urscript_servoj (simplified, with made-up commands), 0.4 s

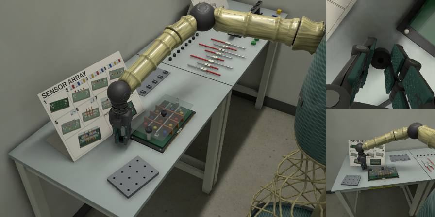R joints 93 15 69 75 99 71 -28, 856 49 43, 0 1 -100, -100 8 0, 25. Torso joints 710. Camera 549 1049 1058, 11 -76 -64, -99 -15 1
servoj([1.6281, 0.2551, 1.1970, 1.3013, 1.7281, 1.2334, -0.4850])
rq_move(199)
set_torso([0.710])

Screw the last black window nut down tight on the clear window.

servoj([1.6810, 0.2908, 1.2281, 1.3558, 1.7477, 1.2813, -0.7129])
rq_move(255)
